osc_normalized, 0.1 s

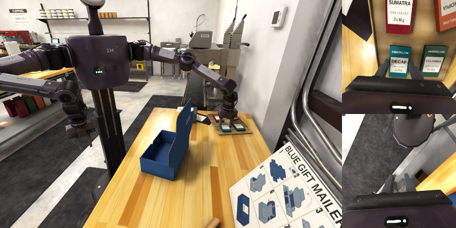R 318 -200 94, 0 0 -100, 0 100 0, 30. L 511 594 25, 0 0 -100, 55 84 0, 55. Base. Camera 1077 -217 596, -74 50 -46, 56 83 0

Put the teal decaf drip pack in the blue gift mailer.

[0.000, 0.000, 0.000, 0.000, 0.000, 0.000, 0.46, 0.001, -0.003, 0.013, 0.000, 0.000, 0.000, 0.07, 0.000, 0.000, 0.000]
